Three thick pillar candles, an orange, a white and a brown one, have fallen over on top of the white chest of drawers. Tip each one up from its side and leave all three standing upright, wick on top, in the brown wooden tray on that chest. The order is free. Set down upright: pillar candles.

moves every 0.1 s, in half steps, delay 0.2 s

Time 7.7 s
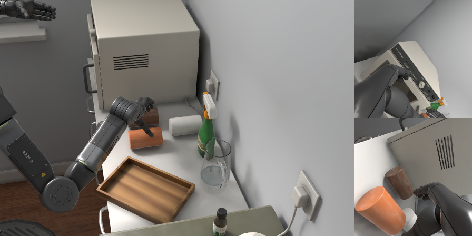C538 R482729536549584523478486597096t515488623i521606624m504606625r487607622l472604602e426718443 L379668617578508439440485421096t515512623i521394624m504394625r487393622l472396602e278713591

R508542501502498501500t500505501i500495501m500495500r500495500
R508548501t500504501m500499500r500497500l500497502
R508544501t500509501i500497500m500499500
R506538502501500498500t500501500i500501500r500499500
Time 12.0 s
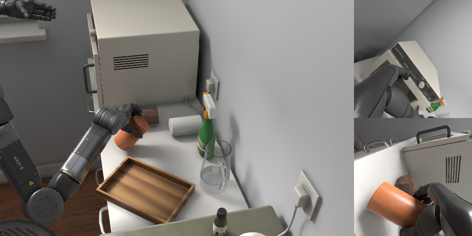C538 R470732532562572529466492594062t516507625i521585626m504585625r488584622l472582609e413722434 L379668617578508438440485421096t515512623i521394624m504394625r487393622l472396602e278713591

R454502490506500468500e426516475
R456506491507500466500
R461508491506500468500
R466508493505498472500
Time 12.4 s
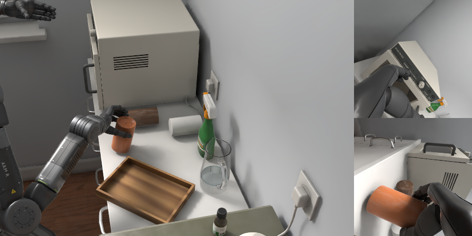C538 R461732530578553532464497593062t516508625i521585626m504585625r488584622l472582609e397726428 L379668617578508438440485421096t515512623i521394624m504394625r487393622l472396602e278713591

R474506494504498478500e439506495
R484504498503500486500e451508504
R490504498501500492500e470506505
Re488502502
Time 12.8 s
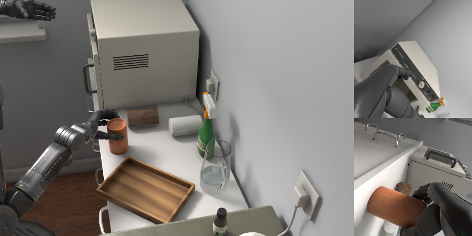C538 R455733529586538534463500593062t516508625i521585626m504585626r488584622l472582609e384727427 L379668617578508438440486421096t515512623i521394624m504394625r487393622l472396602e278712591

hold
hold
R500490500t500513499i499491499m500498499r500498500
R501478498t500517498i499489499m500497499
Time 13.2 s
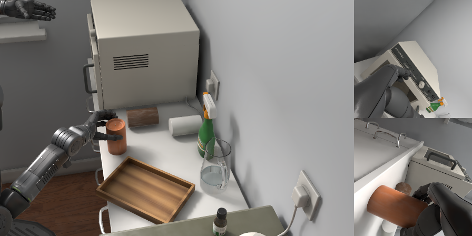C538 R455733529586537535463500593062t515508625i521585626m504585626r488584622l472582609e383727427 L379668617578508439440486421096t515512623i521394624m504394625r487393622l472396602e278712591

R507460494500502500500
R513446488500506500500t499517498i500487499m500496500r500498500l500499500e516500502
R526444474500510500500r500497500e518498498
R537450461500514500500e514496497
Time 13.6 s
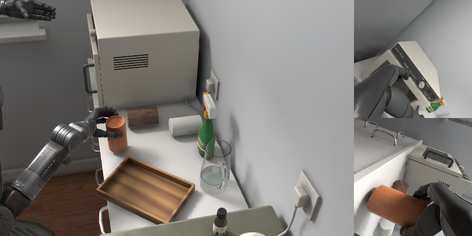C538 R456726527587538533464500593060t516509624i521585625m504584625r488583622l472581609e385728427 L379668617578508439440486421096t515512623i521394624m504394625r487393622l472396602e278712591

R551464447500520500500e506498496
R562476436501524498500e500498494
R566490432500526500500e496498494
R567494428500528500500e496500499
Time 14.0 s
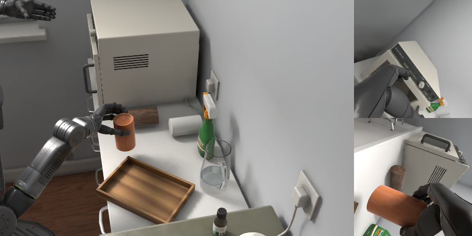C538 R467719516590538521477500597060t517509624i521584625m504584625r488583622l472581609e387727426 L379668617578508439440485421096t515512623i521394624m504394625r487393622l472396602e278713591

R567498428500528500500e497502501
R567500430498528499500t498517498i499488499e503504503
R569496430499528497500e508504507
R569496430499526497500e513504511
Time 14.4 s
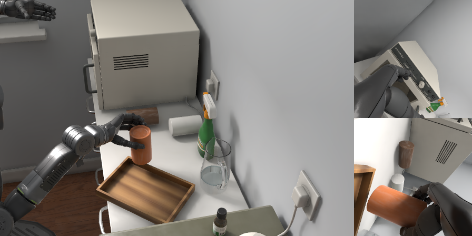C538 R480719501592538505495500600060t517509624i521584625m504584625r488583622l472581609e387726426 L379668617578508439440485421096t515512623i521394624m504394625r487393622l472396602e278713591

R566500432500526500500e515504510
R563504433500524500500
R555510444500518500500
R544514455498514499500
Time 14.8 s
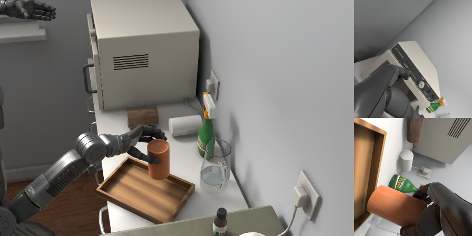C538 R497719483591538485516500599060t516509624i521584625m504584625r487583622l472581609e390727428 L379668616578508439440486421096t515512623i521394624m504394625r487393622l472396602e278712591

R526514472
R513510484e501496492
R502504494500502500500e499496493
hold
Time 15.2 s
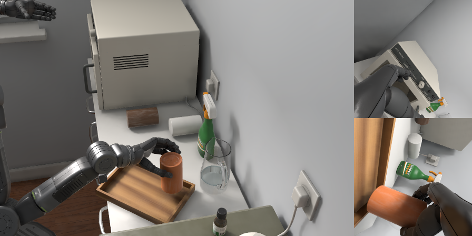C538 R504723476590538479522501598060t516509624i521584625m504584625r487583622l472581609e392727428 L379668616578508439440485421096t515512623i521394624m504394625r487393622l472396602e278712591

Rt497517498m501496499
R499498502
hold
hold
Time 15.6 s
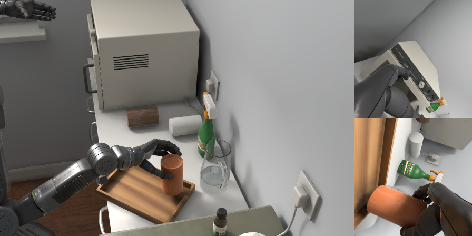C538 R504723475590538479523501597060t516509624i521584625m504583625r487583622l472581609e392727428 L379668616578508439440486421096t515512623i521394624m504394625r487393622l472396602e278712591

R497502503
R497510503
R497520503
R498526506
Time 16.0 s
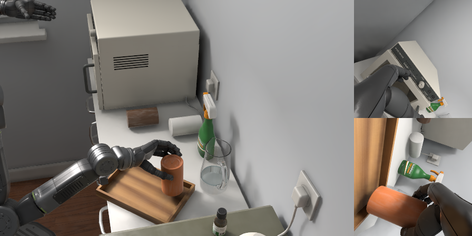C538 R504725476590538479523501597060t515509624i521584625m505583625r487583622l472581609e392727428 L379668616578508439440486421096t515512623i521394624m504394625r487393622l472396602e278712591

R498528506
R497522503t499518499m500497500r501497499
R497514501
R497506501
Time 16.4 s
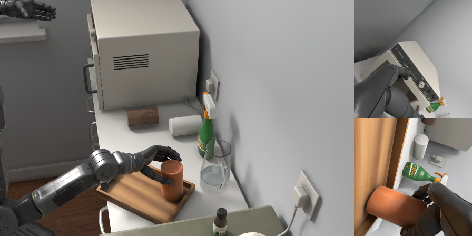C538 R504731476590538479523501597060t515509624i521584625m505583625r488582622l472581609e389729430 L379668616578508439440485421096t515512623i521394624m504394625r487393622l472396602e278712591

hold
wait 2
R497504501t501509500i500494500m500498500r500499500
Rt501500500i501500500m500499500r500499500
Rt500499500i500501500m500501500r500501500l500501500
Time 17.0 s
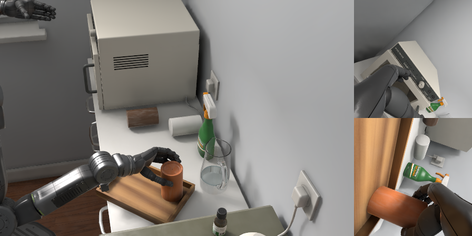C538 R504732476590537479523500597060t514509624i521584625m504584625r488583621l472581609e389729430 L379668616578508439440486421096t515512623i521394624m504394625r487393622l472396602e278712591

Rt500499500i500502500m500502500r500502500l500502500
Rt500499500i500502500m500503500r500503500l500503500
Rt501498500i500503500m500503500r500503500l500503500
Rt501493500i500508500m500508500r500509500l500512498
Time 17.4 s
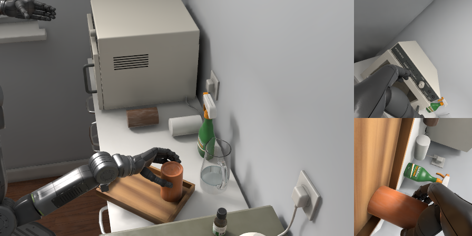C538 R504733476590538479523500597065t513506624i521586625m504585625r488584621l472582609e388729430 L379668616578508439440486421096t515512623i521394624m504394625r487393622l472396602e278712591

Rt501489500i500511500m500512500r500512500l500515496
Rt501492500r500511500
hold
Rr500502500
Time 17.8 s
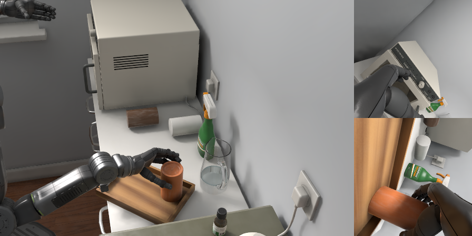C538 R503733476590538479523501597084t514497625i521596625m504596625r488595621l472596606e388729430 L379668616578508439440486421096t515512623i521394624m504394625r487393622l472396602e278712591

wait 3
R502498501
hold
R497492501
R493484501e499496491
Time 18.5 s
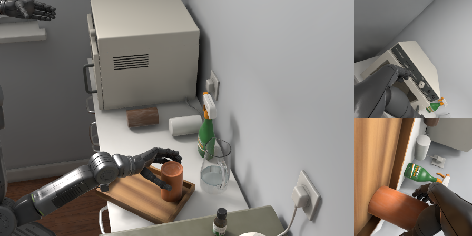C538 R504733476590538479523501597088t515495624i521598625m504598625r488599621l472599605e388729430 L379668616578508439440486421096t515512623i521394624m504394625r487393622l472396602e278712591

R488470504
R483454506
R477444515501498503500
R472444528501494507500e519494497
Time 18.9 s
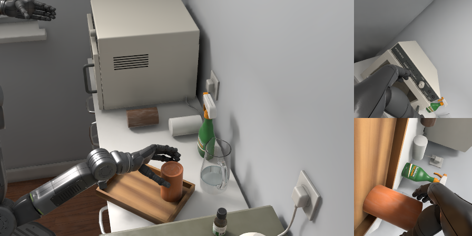C538 R502727477590538479523500597088t515495624i521598625m504598625r488599621l472599605e389728429 L379668616578508439440486421096t515512623i521394624m504394625r487393622l472396602e278712591

R473452545502492512500e532494500
R474466565502488516500e546494508
R476482581504484521500e555496518
R477492594506480524500e563496525
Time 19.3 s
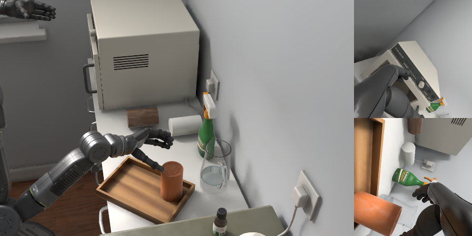C538 R496717486588545485517501599088t515495624i521598625m504598625r488599621l472599605e395727430 L379668616578508439440486421096t515512623i521394624m504394625r487393622l472396602e278712591

R480496600505480526500e567494531
R479498601505480526500e569490538
R478496599507480526500e565488541
R478498599507480526500
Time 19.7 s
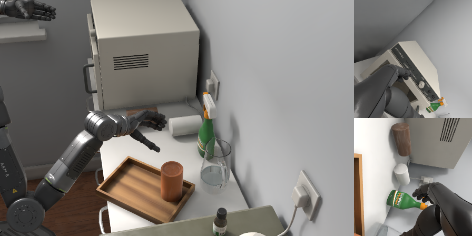C538 R492717504581559497504499600088t515495624i521598625m504598625r488599621l472599605e406726434 L379668617578508439440486421096t515512623i521394624m504394625r487393622l472396602e278713591

R478500599507480526500
R479504597506480524500
R479510597504482521500
R479518597505486519500
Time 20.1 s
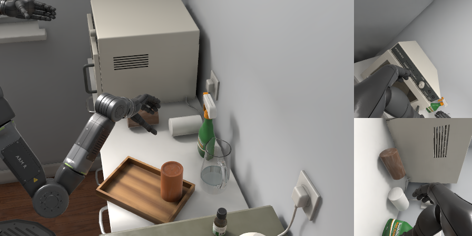C538 R487718526567573511491494599088t515495624i521598625m504598625r488599621l472599605e419724445 L379668617578508439440485421096t515512623i521394624m504394625r487393622l472396602e278712591

R479526595505488515500
R477532594504490512500
R478532588504490510500
R482528577503492508500
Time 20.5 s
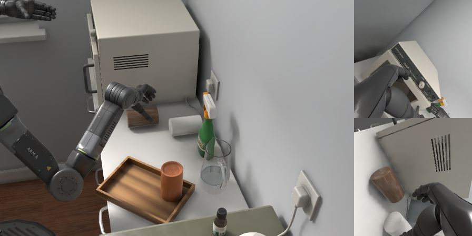C538 R482724550555582519481490598088t515495624i521598625m504598625r488599621l472599605e426724462 L379668617578508439440485421096t515512623i521394624m504394625r487393622l472396602e278712591

R485522559503494508500
R488514540
R494506521502498501500
R495500507
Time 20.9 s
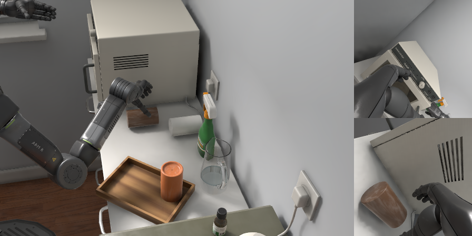C538 R479730564549584523477487596088t515495624i521598625m504598625r488599621l472599605e425725472 L379668617578508439440485421096t515512623i521394624m504394625r487393622l472396602e278712591

hold
hold
hold
hold
hold
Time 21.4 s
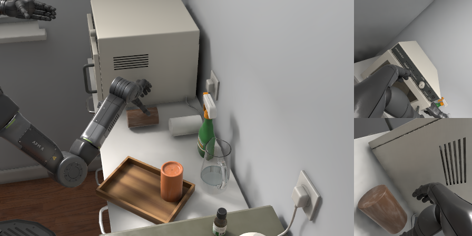C538 R478730565549584524477486596088t515495624i521598625m504598625r488599621l472599605e425725473 L379668617578508439440485421096t515512623i521394624m504394625r487393622l472396602e278712591

R499498497
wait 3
R502508501
R504522501
R506540502
R509552504502500501500
R509554504
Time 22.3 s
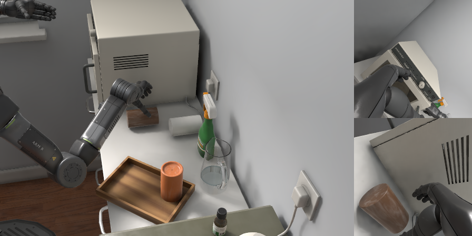C538 R479734565549584524477486596088t515495624i521598625m504598625r488599621l472599605e424726473 L379668617578508439440485421096t515512623i521394624m504394625r487393622l472396602e278712591

R507548503t500503500i500497500m500497500r500497500l500498501
R504532501500500500500i500498500m500499500
R502520501t500508501i500496501m500498500
Rt500501500i500499500
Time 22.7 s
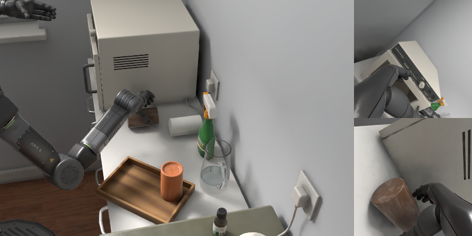C538 R481745566548584524477486596085t515497625i521596625m504597625r488597621l472598606e421728473 L379668617578508439440485421096t515512623i521394624m504394625r487393622l472396602e278712591

hold
Ri500501499m500499500
R498498499t500503500i500497500m500495500r500495500l500496502
Ri500495500
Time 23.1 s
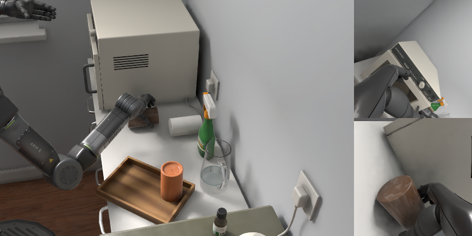C538 R481747566548584524477486596081t515499625i521594625m504596625r488596621l472597606e421728473 L379668617578508439440485421096t515512623i521394624m504394625r487393622l472396602e278712591

Rt500504500i500494500m500495500r500495500l501496502
Rt500503500i500495500m500495500r500495500l501496501
Rt500503500i500495500m500495500r500495500l500495501
Rt500503500i500495500m500495500r500495500l500495500
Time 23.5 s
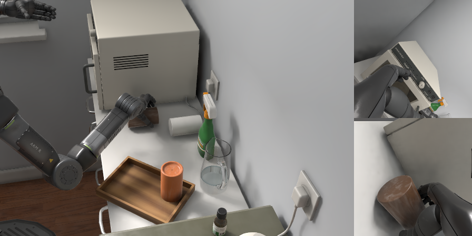C538 R481747566548584524477486596071t515503625i521588625m504590625r488590621l473590609e421728473 L379668617578508439440485421096t515512623i521394624m504394625r487393622l472396602e278712591

Rt500503500i500495500m500495500r500495500l499499499
Rt500498500i500495500m500495500r500495500l499501499
Rt500499500i500499500m499500500r500495500l499502498
Rt500505500i500499500r500496500l499499498
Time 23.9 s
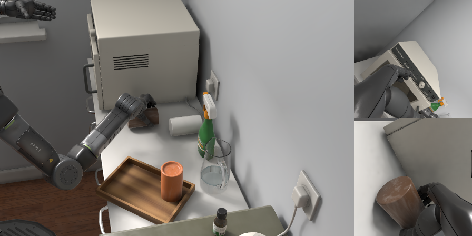C538 R481747566548584524477486596065t515505625i521584625m504585625r488584621l473583611e421728473 L379668617578508439440485421096t515512623i521394624m504394625r487393622l472396602e278712591

Rt500511500i500498500m500500499
Rt500509500i500496500m500498500r500499500
Rt500509500i500495500m501497500l500499500
Rr500498500l500498500
Ri500495500m500497500
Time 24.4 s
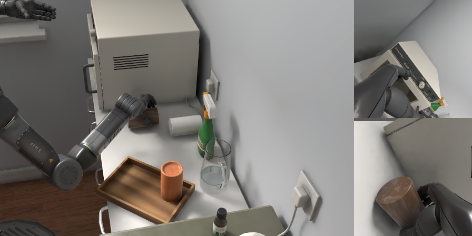C538 R481747566548584524477486596062t515506625i521582625m504584625r488581622l472580609e421728473 L379668617578508439440485421096t515512623i521394624m504394625r487393622l472396602e278712591

hold
Rt500509500
R496494499
R493486497500498500500
R487476495498496499500
R481464493499494497500
R471454491500494496500e509494484
R461450489499492493500
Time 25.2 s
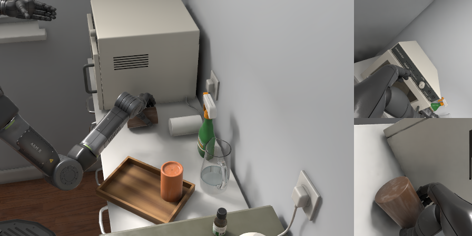C538 R480744565548584524475487596062t516506625i521582626m504583625r488581622l472580609e422727471 L379668617578508438440485421096t515512623i521394624m504394625r487393622l472396602e278712591

R452452490498492488500
R449460488501494481500
R449472488503496475500
R447482487503496471500
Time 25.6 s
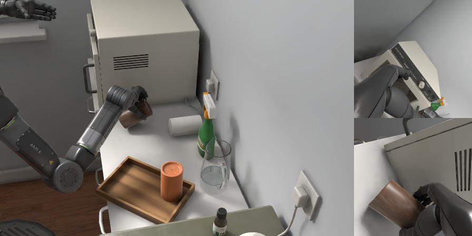C538 R472735563553581526469489594063t517505625i521583626m504583625r488582622l472580609e421728467 L379668617578508438440485421096t515512623i521394624m504394625r487393622l472396602e278712591

R449490486504496469500
R451498487504498467500
R455502489506500470500t498509500m500499500
R462504492506500474500
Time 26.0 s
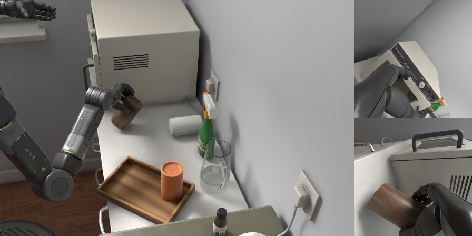C538 R462731561569566530465494593062t517505625i521583626m504583625r488582622l472580609e411732460 L379668617578508438440485421096t515512623i521394624m504394625r487393622l472396602e278712591

R470504494505498476500e396536519
R473506493503498477500e347544555
R473510493503500477500e345528554
R477510493504502480500e386508532
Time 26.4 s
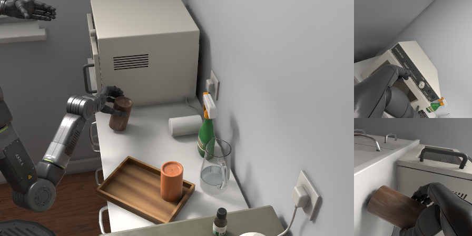C538 R455732560580550533463497593063t516505625i521583626m504583625r488582622l472580609e389739462 L379668617578508438440485421096t515512623i521394624m504394625r487393622l472396602e278713591

R483506493501502486500e433500512
R493502495501500492500e469500503
R499500497501500496500e489500500
hold
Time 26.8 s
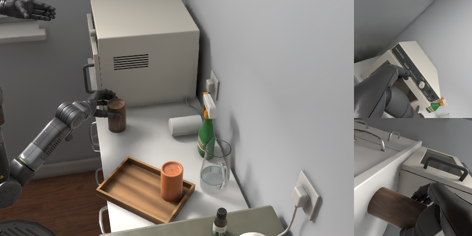C538 R450733558586539533464501593063t515506625i521583626m504583625r488582622l472580609e373740466 L378668617578508438440486421096t515512623i521394624m504394625r487393622l472396602e278712591

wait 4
R502500501
hold
hold
hold
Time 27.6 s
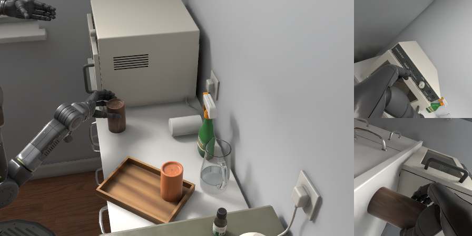C538 R450733559586538534464500593063t515506625i521583626m504583625r488582622l472580609e372740466 L379668617578508439440486421096t515512623i521394624m504394625r487393622l472396602e278712591

R501490498t501514499i500492499m500497499
R501478496t501518499i500490499m500496499r500497500
R504458491t500519499
R508446480i500489499m500495499r500496500l500499500
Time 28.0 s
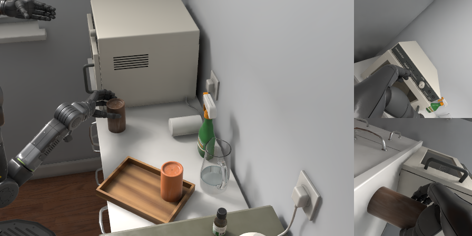C538 R450733558586538533464501593062t517506625i521583625m504583625r488582622l472580609e372740467 L379668617578508439440485421096t515512623i521394624m504394625r487393622l472396602e278713591

R513442462500502500500t498518499
R518448443e542498461
R526462424500504500500e551492421
R532480409500504500500e529488417
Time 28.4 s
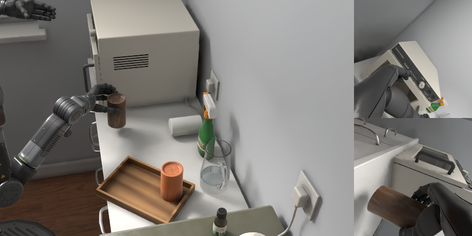C538 R453722553586538533464500593061t517507625i521582625m504582625r488581622l472579609e375740467 L379668617578508438440485421096t515512623i521394624m504394625r487393622l472396602e278712591

R534490404500504500500
R533496401501506498500
R532496403501506498500t497519499i499489499r501496499
R533498401500506500500
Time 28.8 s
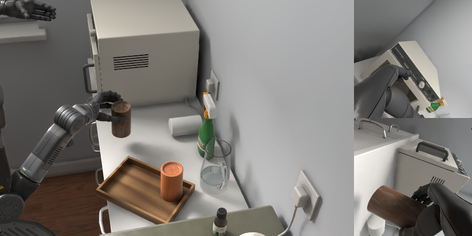C538 R460719530587538530467500594061t517507625i521582625m504582625r488581622l472579609e382737446 L379668617578508438440485421096t515512623i521394624m504394625r487393622l472396602e278712591

R533498401500506500500e495458410
R536498400498506499500
R536498400
R535498402500506500500
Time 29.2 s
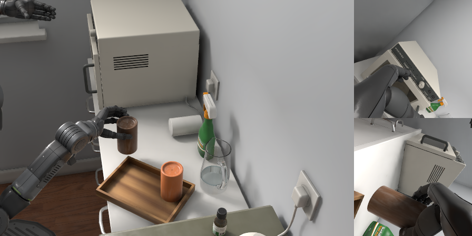C538 R467719509588538527471500596061t517507625i521582625m504582625r488581621l472579609e381728427 L379668617578508438440486421096t515512623i521394624m504394625r487393622l472396602e278713591

R532498403500506500500
R532498403498506499500
R533500407
R531506411500504500500t496519498r500497500
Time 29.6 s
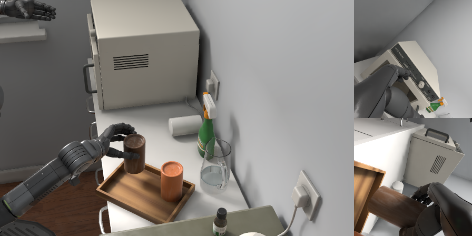C538 R475719487589538524474500597061t517507625i521582625m504582625r488581621l472579609e377718414 L379668616578508438440486421096t515512623i521394624m504394625r487393622l472396602e278713591

R526512424500504500500
R520516439500504500500
R513514462
R506512479
